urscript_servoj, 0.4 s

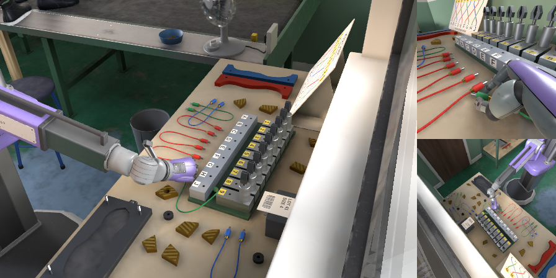R joints -13 77 181 58 -65 -37, 669 334 11, -40 51 -76, 73 68 7, 0, tips 20 35 121, 16 62 122, 7 36 86, -9 32 78, -19 32 70. Torso joints 590. Base. Camera 1395 -474 962, -48 63 -61, 81 58 -4
servoj([-0.2327, 1.3517, 0.181, 1.0043, -1.1407, -0.6493])
rq_move(255)
set_thumb([0.020, 0.035, 0.121])
set_index([0.016, 0.062, 0.122])
set_middle([0.007, 0.036, 0.086])
set_ring([-0.009, 0.032, 0.078])
set_little([-0.019, 0.032, 0.070])
set_torso([0.590])
set_base([0.000, 0.000, 0.0000])

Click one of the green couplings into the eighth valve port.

servoj([-0.2349, 1.3530, 0.178, 1.0079, -1.1327, -0.6563])
set_thumb([0.018, 0.055, 0.113])
set_index([0.018, 0.045, 0.117])
set_middle([0.007, 0.033, 0.080])
set_ring([-0.008, 0.030, 0.072])
set_little([-0.016, 0.032, 0.064])
set_base([0.000, 0.000, -0.0001])
